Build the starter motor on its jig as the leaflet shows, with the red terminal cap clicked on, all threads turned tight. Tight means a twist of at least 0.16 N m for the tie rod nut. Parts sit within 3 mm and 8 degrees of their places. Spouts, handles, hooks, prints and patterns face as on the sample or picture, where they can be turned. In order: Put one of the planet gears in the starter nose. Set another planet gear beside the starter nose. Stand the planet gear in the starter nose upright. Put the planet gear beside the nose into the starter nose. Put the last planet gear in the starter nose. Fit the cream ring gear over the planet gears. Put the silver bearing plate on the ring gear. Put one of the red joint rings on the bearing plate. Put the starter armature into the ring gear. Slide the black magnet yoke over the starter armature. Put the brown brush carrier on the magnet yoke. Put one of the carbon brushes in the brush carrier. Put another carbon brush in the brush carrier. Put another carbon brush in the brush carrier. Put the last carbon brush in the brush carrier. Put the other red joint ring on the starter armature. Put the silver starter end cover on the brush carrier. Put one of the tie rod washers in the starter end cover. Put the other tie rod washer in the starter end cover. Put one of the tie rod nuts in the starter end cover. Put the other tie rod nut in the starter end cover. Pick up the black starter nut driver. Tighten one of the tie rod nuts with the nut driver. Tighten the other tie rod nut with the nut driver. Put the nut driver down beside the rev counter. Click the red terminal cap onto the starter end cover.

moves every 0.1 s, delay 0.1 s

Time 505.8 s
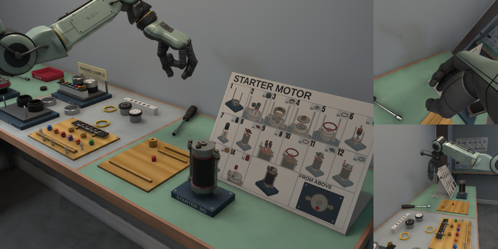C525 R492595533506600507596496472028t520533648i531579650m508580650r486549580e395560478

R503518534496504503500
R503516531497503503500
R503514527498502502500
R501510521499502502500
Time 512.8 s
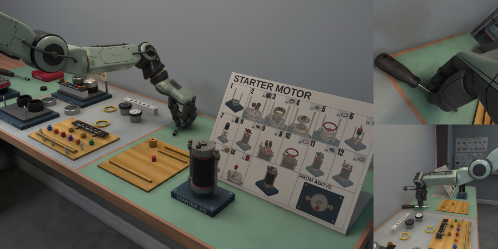C525 R494645551499600499595501468002t519545649i531565650m509566650r486550569e405569496

R499501494500496499500m499493497r500501499
R499501493500495500500
R498501493500494500500
R498501492500492500500
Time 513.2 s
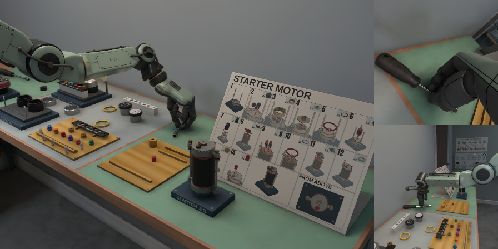C525 R493645548500600500597500474002t519545649i531565650m508566650r486551568e402576491

R498501490500490500500
R498501489500488500500
R497501489500487500500
R497501489500486500500
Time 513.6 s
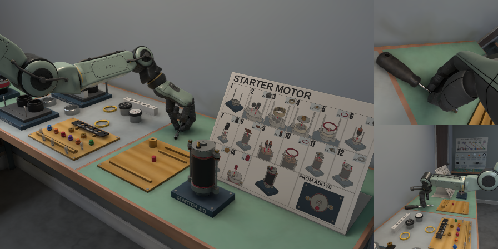C525 R492645544500600499599500490002t519545649i531565650m508565650r486551568e398584484

R498501489500485500500
R498501489500484500500
R498501489500483500500
R498501489501482500500
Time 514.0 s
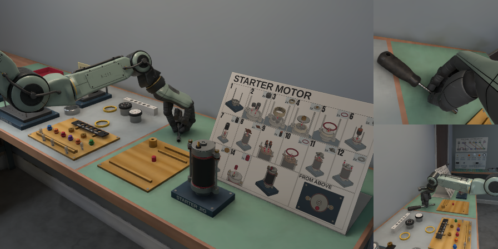C525 R491645540500600499600500509002t519545649i531566650m508565650r486551568e396589478

R498501489501482501500
R498501490500482501500
R498501490500482500500
R498501490500483500500
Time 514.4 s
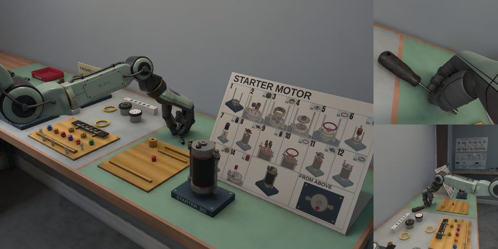C525 R490645536500600500593500536002t519545649i531566650m508565649r486551568e394593471

R498501491500484500500
R498501492500485500500
R498501493500486500500
R499501493500488501500
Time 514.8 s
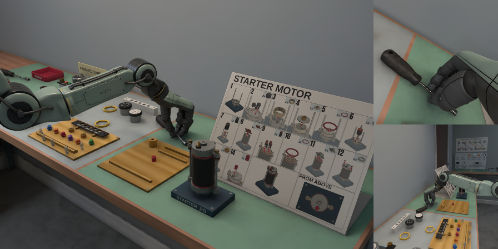C525 R489645532501600500582500557002t520545649i531566650m508565649r486551568e394594466

R499501494500490501500
R500501496500493500500
R500501497500495500500
hold
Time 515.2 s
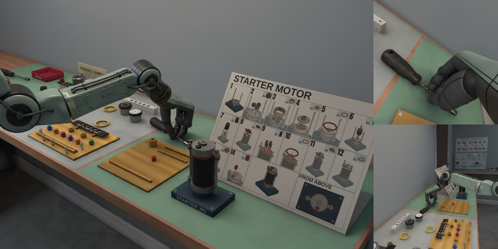C525 R489645530500600500573500569002t520545649i531566650m508565649r486551568e395594464

Rt499516495m499495498
hold
hold
Rt500508498i499495499m500497499
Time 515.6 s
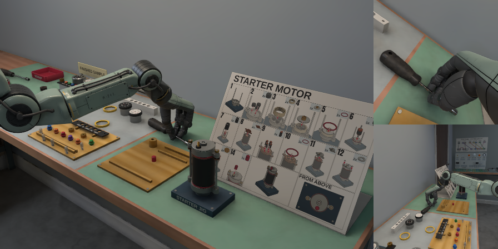C525 R489645529500600500571500571002t519545649i531566650m508565650r486551568e396594464

R500501500t501500500i500501500m501500500
Rt501499500
Rm500500499
Rt500499500i500501500m500501500
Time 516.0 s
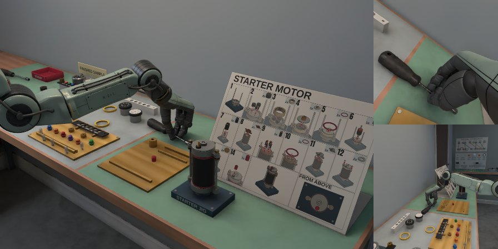C525 R489645529500600500571500571004t520544649i531568650m508566650r486551568e396594464

Rt500499500i500501500m499501500
Rt500494500i500505500m500505500r500500501
Rt500490499i500510499m500510499r500498505
Rt500485499i500511499m500512500r500499506
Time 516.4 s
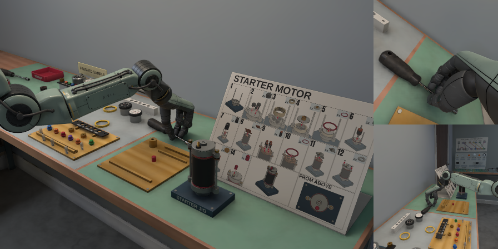C525 R489645529500600500571500571010t520542649i531571650m508570650r486551568e396594464

Rt500483499i499514499m500511500r500499506
Rt500482499i500511500m500510500r500499506
Rt500489500i500508501m500508500r500499505
Rt500500501r500499504
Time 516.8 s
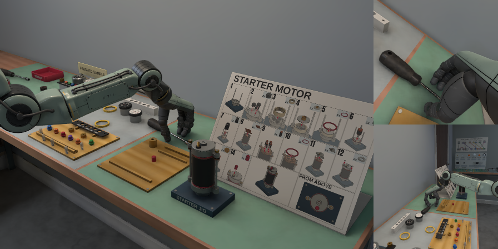C525 R489645529500600500571500571047t520520647i531586649m508585649r486549577e396594464

Rt500505501i500503500
R500500500i500502500
R500499500t500503500
R500497500t500503500i500499500m500499500
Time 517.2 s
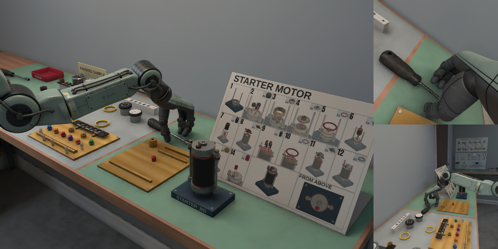C525 R489645529500600500571500570045t520524648i531589650m508587650r486548579e396594464

R500495500t500506500i500496500m500497500r500500498
R500495500t500509499i500494500m500495499r500500496
Rt500498500i500499500m500501500r500500501
hold
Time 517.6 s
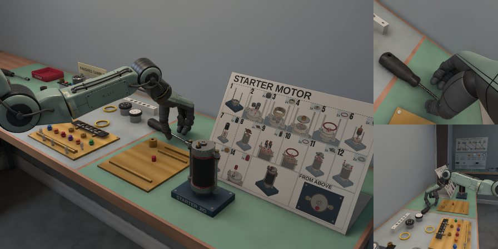C525 R489643529500600500571500570034t520531648i531584650m508584649r486548577e396594464

hold
hold
R500498500
R500493500e501493500
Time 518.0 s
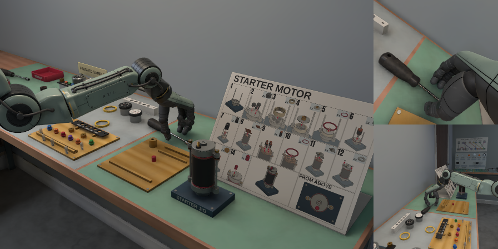C525 R489643529500600500571500570042t520526648i531586650m508587649r486548580e396594464

R500485500e501485500
R500479500e501480500
R500475500e501479500
R500475500e501479500
